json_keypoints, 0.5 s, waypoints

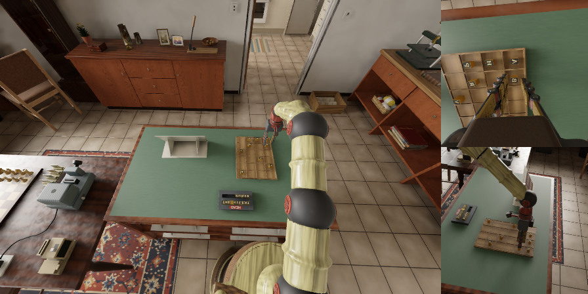R 801 59 66, -1 0 -100, 16 -99 0, 32. Base. Camera 56 209 943, 57 14 -81, 23 -97 0
{"arm": {"points": [801.5, 59.1, 186.3, 796.5, 84.3, 66.2, 804.9, 33.4, 66.3]}, "base": [0.0, 0.0, 0.000]}

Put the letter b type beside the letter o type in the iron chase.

{"arm": {"points": [800.3, 59.8, 176.7, 796.0, 84.8, 56.6, 804.5, 33.9, 56.8]}, "base": [0.1, 0.0, 0.000]}
